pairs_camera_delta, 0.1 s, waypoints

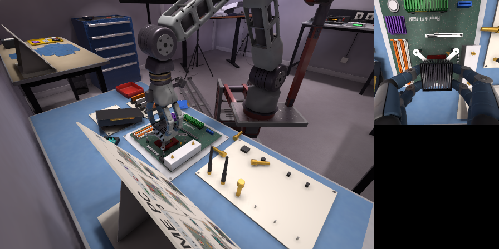R -73 1 604, 1 82 58, 69 42 -59, 56, tips 18 -36 146, 18 36 146, -18 36 146, -18 -36 146. Base. Camera 439, -1 -81 -59

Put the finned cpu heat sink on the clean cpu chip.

position x=+0 y=+8 z=+6 rotation rx=+0.1 ry=+0.2 rz=-0.2 grip=-15 thumb thumb_x=+0 thumb_y=+22 thumb_z=-6 index index_x=+0 index_y=-33 index_z=-10 middle middle_x=+0 middle_y=-32 middle_z=-10 ring ring_x=+0 ring_y=+32 ring_z=-10 | base forward=+0 left=+0 turn_left=+0.0
